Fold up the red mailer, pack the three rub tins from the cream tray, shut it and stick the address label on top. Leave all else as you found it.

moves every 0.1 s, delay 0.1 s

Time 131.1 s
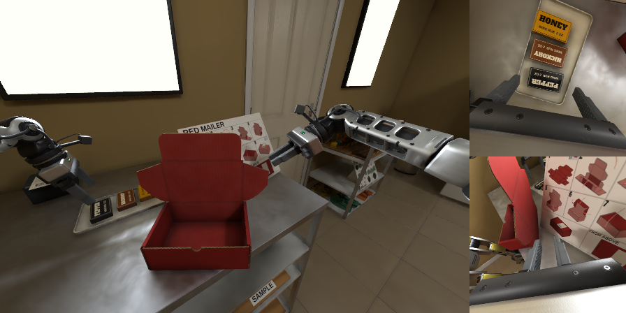C525 R529554357418558496496501600025e599532293 L390578350524595520562500422106e381529267

L499525501
L499534502
L500532501
L500525501500501500500
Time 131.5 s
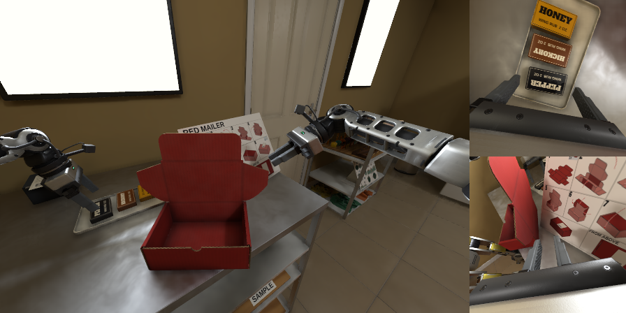C525 R529554357418558496496501600025e599532293 L389586350524595520563500422106e381532268

L500521500
L500516500
hold
hold
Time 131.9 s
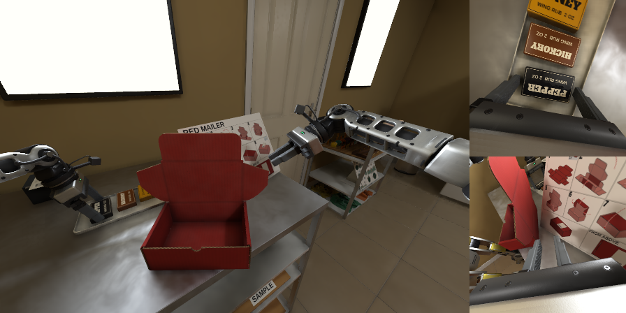C525 R529554357418558496496501600025e599532293 L389596350524595519562500421106e381535268

hold
L500500500
L500500500500500500480
hold
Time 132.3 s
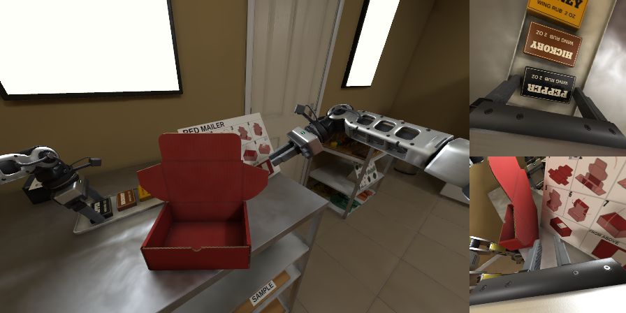C525 R529554357418558496496501600025e599532293 L389596350524595519562500421104e381535268

hold
hold
L500499500
L500493501
L501485501
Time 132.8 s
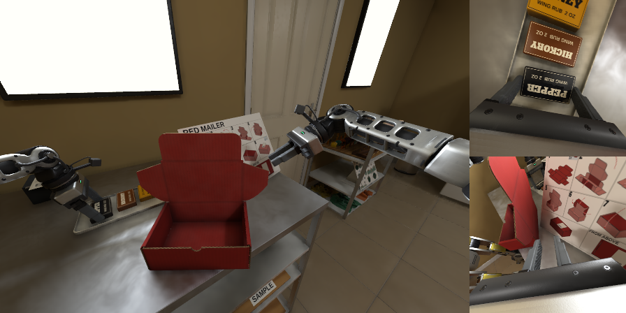C525 R529554357418558496496501600025e599532293 L389596350524595519562500421094e381535268

L501473501
L500463500
L500456500
L500457500
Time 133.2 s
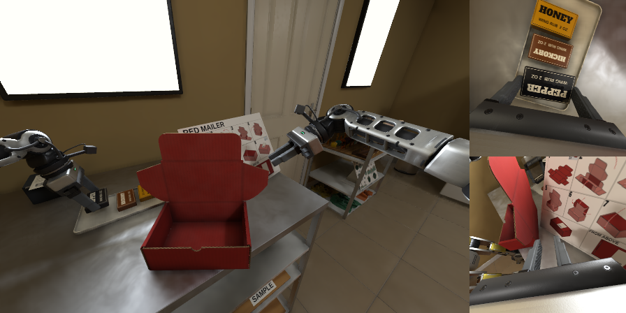C525 R529554357418558496496501600025e599532293 L390581351524595519562500421094e382531268

L500472500
hold
L500499501
hold
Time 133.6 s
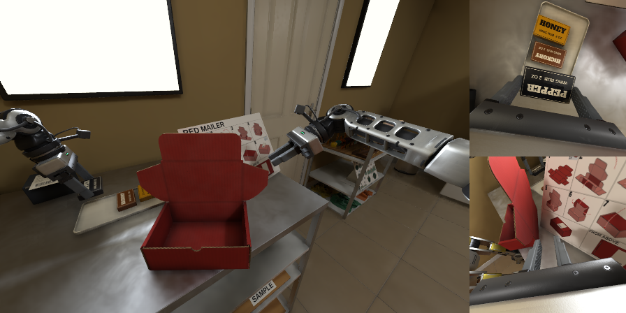C525 R529554357418558496496501600025e599532293 L390574351524595519562500421094e382528268

L504499498500499500500
L520494488500494500500
L538487478500489500500e488492476
L549483471500486500500e488493474
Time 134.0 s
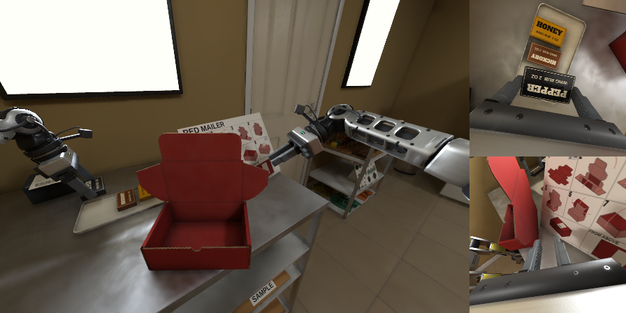C525 R529554357418558496496502600025e599532292 L395572348523595521566500425094e381528266

L552483469499485500500e491495478
L553483468499485499500
L553483468499485499500
L553482468500485500500
